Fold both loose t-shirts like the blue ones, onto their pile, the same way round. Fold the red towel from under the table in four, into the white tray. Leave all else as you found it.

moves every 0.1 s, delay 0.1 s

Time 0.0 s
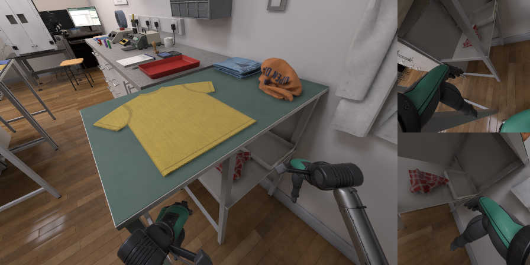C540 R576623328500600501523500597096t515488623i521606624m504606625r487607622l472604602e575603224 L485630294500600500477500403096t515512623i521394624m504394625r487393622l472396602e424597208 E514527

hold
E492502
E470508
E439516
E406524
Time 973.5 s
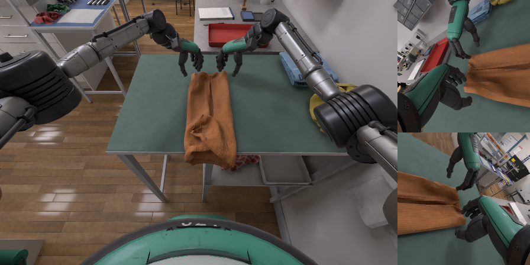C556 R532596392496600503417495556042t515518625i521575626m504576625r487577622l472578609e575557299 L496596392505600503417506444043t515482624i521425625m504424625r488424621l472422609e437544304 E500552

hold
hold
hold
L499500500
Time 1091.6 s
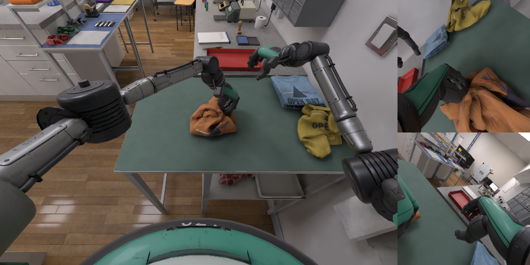C553 R559589395485594531460466585045t515516624i521577625m504577626r488577622l473580609e593575281 L529617368490599498403489480000t516454620i520444624m504443624r488444622l472442609e457552304 E500552

L499500499t502488495l501501500
Li500510496m500503499r500501500
L499499500l500502500
Lt499509505i500500501m500499502r500503500l500503500
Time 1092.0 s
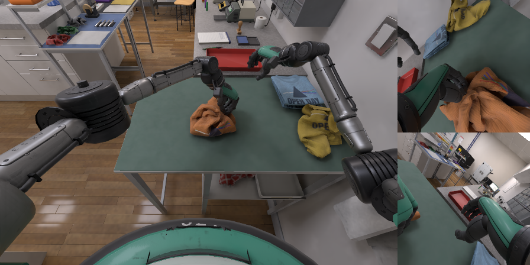C553 R559589395485594531460466585045t515516624i521577625m504577626r488577622l473580609e593575281 L529618367490599498403489480000t516451620i521444624m504446623r487446622l473444609e457552304 E500552

Lt499507504i499501501m500501502r500505500l500505500
Lt499505504i499502501r500505500l500505500
Lt500499501i500504500m500504500r500505500l500505500
Lt500497500i500505500m500504500
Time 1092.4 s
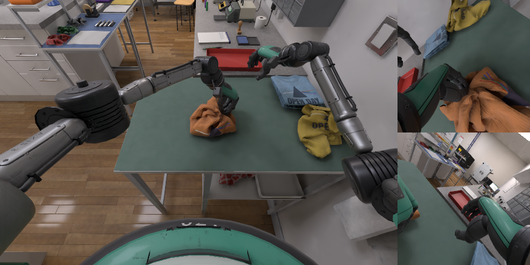C553 R559589395485594531460466585045t515516624i521577625m504577626r488577622l473580609e593575281 L529617367490599498403489480000t515458624i521445625m504447625r487450622l472449609e457552304 E500552

Lt500495500i500506500m500504500
Li500506499m500505500
Lm500501500
Lt502485495i499510496m500505498
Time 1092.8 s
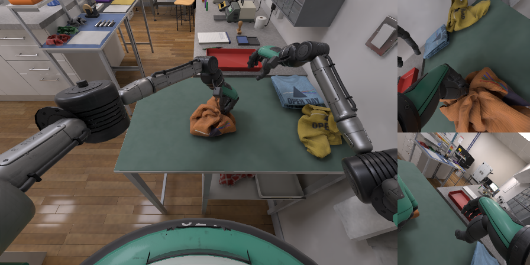C553 R559589395485594531460466585045t515516624i521577625m504577626r488577622l473580609e593575281 L529617367490599498403489480000t514458626i521448626m504450626r487453622l472451609e457552304 E500552

Lt503475490i498515494m501507496
Lt504470487i498517493m501509496
hold
hold
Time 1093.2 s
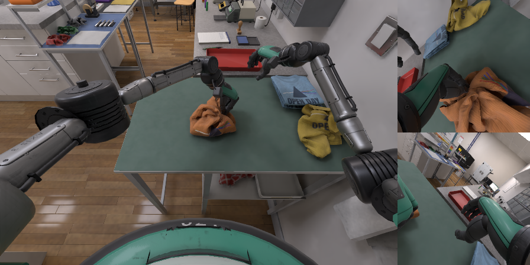C553 R559589395485594531460466585045t515516624i521577625m504577626r488577622l473580609e593575281 L529617367490599498403489480000t514454625i519447626m505452625r487453622l472451609e457552304 E500552

Li501519492
Li501519492
hold
L500496500
L499489500500500498500
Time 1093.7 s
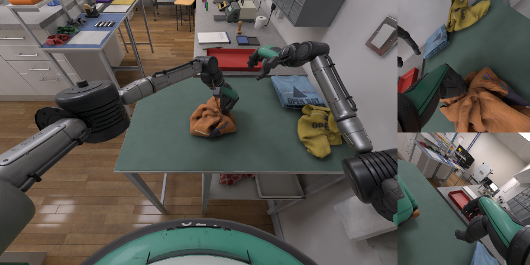C553 R559589395485594531460466585045t515516624i521577625m504577626r488577622l473580609e593575281 L529617367490599498403489480000t514453625i522448626m504452626r487453622l472451609e457552304 E500552

L499483500501500497500
L499481499501500497500
L499481500500500497500
L500482500500500497500
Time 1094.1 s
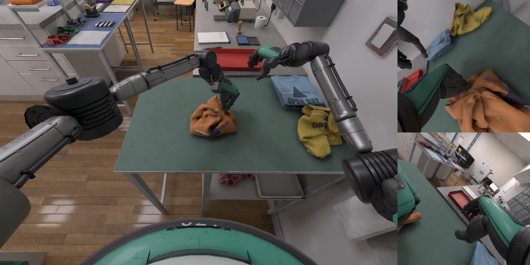C553 R559589395485594531460466585045t515516624i521577625m504577626r488577622l473580609e593575281 L529611367493600499402493480000t515453624i522448626m504452626r487453622l472451609e452551305 E500552

L500486499
L500493499500500499500
Lt500504500i499502499m500497500r500496500l500496500
hold
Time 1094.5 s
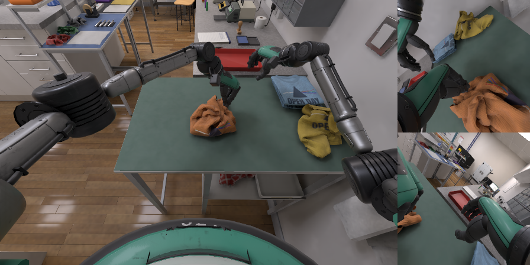C553 R559589395485594531460466585045t515516624i521577625m504577626r488577622l473580609e593575281 L529606367496600500402496480000t515453624i522448626m504452626r487453622l472451609e450550305 E500552

Lt500503500
Lt500497499i499504499m500500499
L500500500t501497499
hold
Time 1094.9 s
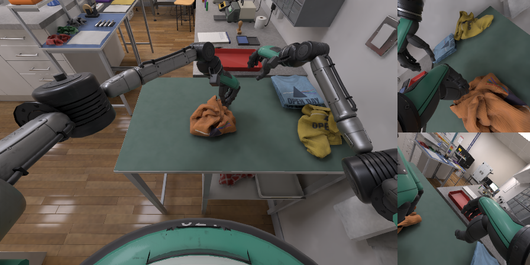C553 R559589395485594531460466585045t515516624i521577625m504577626r488577622l473580609e593575281 L529606367496600499402496480000t515457625i522448626m504450625r487449622l472447609e450550305 E500552

Lt500498499i500503499
hold
Li500502499
Lt500498499
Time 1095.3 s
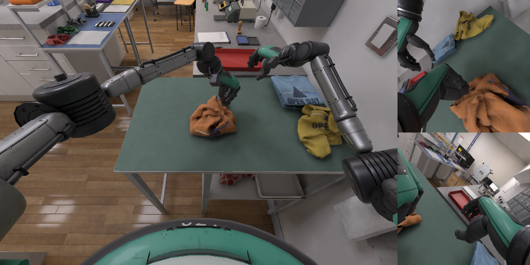C553 R559589395485594531460466585045t515516624i521577625m504577626r488577622l473580609e593575281 L529606367496600499402496480000t514458625i522450625m504450625r487449622l472447609e450550305 E500552

Li499500500
Li500499500m500500501
hold
Lt501496499
Lt501498499
hold
Lt500498499i500498500
Li500498500
Lt501496499
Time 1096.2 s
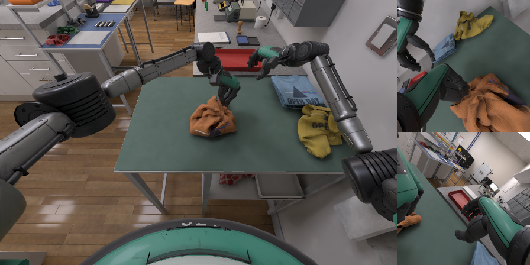C553 R559589395485594531460466585045t515516624i521577625m504577626r488577622l473580609e593575281 L529606367496600499402496480000t514459624i521451625m504450625r487449622l472447609e450550305 E500552

Lt501496499m500500499
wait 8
Li501498500
L501501499500500499500t500498499i501494502r500499500l500499500
L502505498501500497500t500507500i502489502m499492501r500492501l498492501
L503508498501500497500t500521501i502478502m499483502r500484501l499483502
L502506499t500527500i500475500m500475501r500475500l501475500
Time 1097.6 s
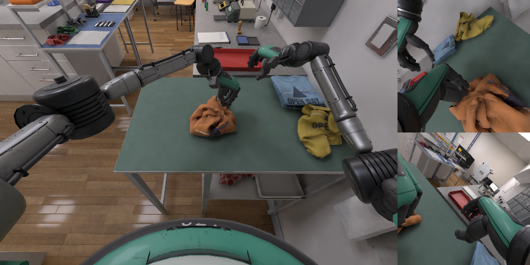C553 R559589395485594531460466585045t515516624i521577625m504577626r488577622l473580609e593575281 L529607367499600500402499480002t514462624i523445627m504446625r487444623l471443610e449551305 E500552

L502503500500500499500m500483499
L501507500t501510499i498488498m500488499r500489499l501490499
L500513499t501503500i499496499r500496499l500496499e502503499
L499516499i499499499m500497500
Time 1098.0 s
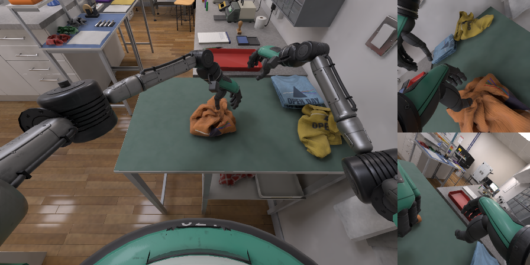C553 R559589395485594531460466585045t515516624i521577625m504577626r488577622l473580609e593575281 L530610367500600500402500480048t514486624i522421626m504424625r487422622l472421610e450553304 E500552

L500515500t500499500
L500516500t500499500
L500515500i500501500
L500515500
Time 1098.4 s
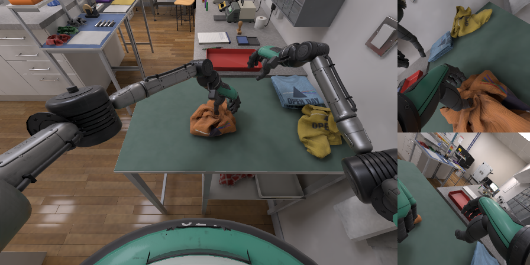C553 R559590395485594531460466585045t515516624i521577625m504577626r488577622l473580609e593575281 L530618367500600500402500480049t515485624i521421626m504422625r487421622l472419609e451555303 E500552

L500513500
L500508500t501499500
hold
hold
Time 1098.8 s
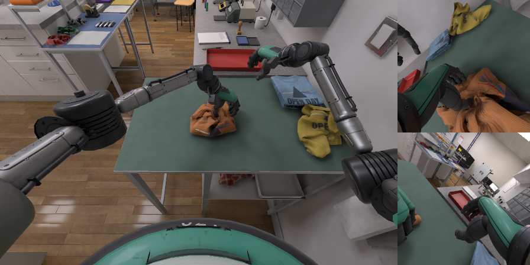C553 R560589395485594531460465585045t515516624i521577625m504577626r488577622l473580609e593575282 L530621367499600500402500480049t515486624i521422626m504422625r487421622l472419609e454557303 E500552

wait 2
Li500501500m500501500r500501500l500501500
Lt500498500r500505500l500504500
Lt501492499i500505499m500502499r500506500l500506500
Lt501485498i500508499m500504499r500505500
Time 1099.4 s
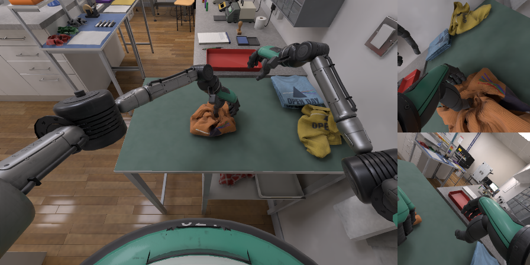C553 R559589395485594531460465585045t515516624i521577625m504577626r488577622l473580609e593575281 L530621367499600500402499480048t515485624i521423626m504423625r487424622l472422609e454557303 E500552

Lt501483498i500508499r500503500l500503500
Lt502477495i499510498m500506499r500503500l500503500
Lt502482496i499508498m500506499r500504500l500504500
L501503499t502486497i500507499m500506500r500505500l501505500
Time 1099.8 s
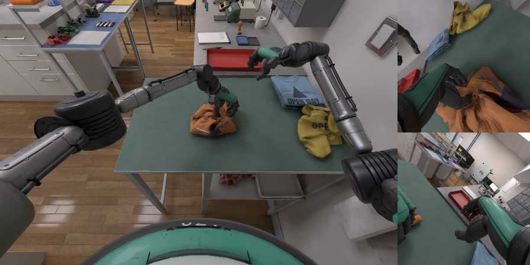C553 R560589395486594531460466585045t515516624i521577625m504577626r488577622l473580609e593575281 L530621367499600500402499480028t515473623i521432624m504427624r487428622l472426609e454557303 E500552

Lt501494499i500503500r500505500l501505500
Lt501499501i500501501r500504500l500504500
Lt500502502i500500501r500504500l500504500
Li500499501r500502500l500502500
